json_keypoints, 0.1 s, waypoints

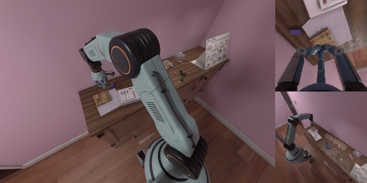R 548 147 144, 1 0 -100, -50 87 -1, 1, tips 0 -9 146, 7 4 146, -7 4 146. Base. Head -31 52. Camera 36 171 645, 53 -32 -78, -52 -85 0
{"arm": {"points": [547.4, 147.3, 264.2, 553.6, 138.1, 144.3, 543.3, 156.1, 144.2], "thumb": [0.0, -9.0, 145.9], "index": [7.1, 4.2, 146.3], "middle": [-6.8, 4.0, 146.3]}, "base": [0.0, 0.0, 0.000], "head": [-0.548, 0.899]}

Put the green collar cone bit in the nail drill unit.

{"arm": {"points": [479.4, 54.6, 269.1, 484.9, 46.3, 149.1, 474.5, 63.4, 149.1], "thumb": [0.0, -1.8, 142.1], "index": [-2.9, -1.4, 140.1], "middle": [4.2, -2.5, 139.4]}, "base": [-0.5, -0.4, 0.000], "head": [-0.536, 0.904]}
